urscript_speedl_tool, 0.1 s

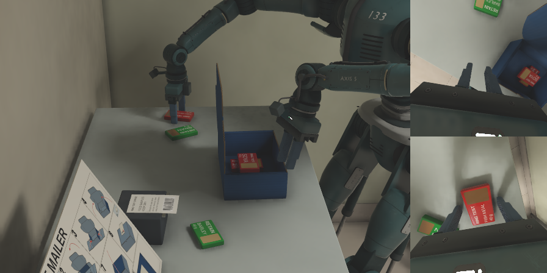R -99 836 1806, 1 100 2, 25 -2 97, 79. L 182 691 1228, -25 96 -9, -37 0 93, 29. Base. Camera 850, -1 45 89, 100 1 0

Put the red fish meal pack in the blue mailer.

speedl(in_tool([0.000, 0.000, 0.000, 0.00, 0.00, 0.00]), a=5) # right
rq_move(76) # right
speedl(in_tool([0.000, 0.000, 0.000, 0.00, 0.00, 0.00]), a=5) # left
rq_move(189) # left
set_base([0.000, 0.000, 0.00])
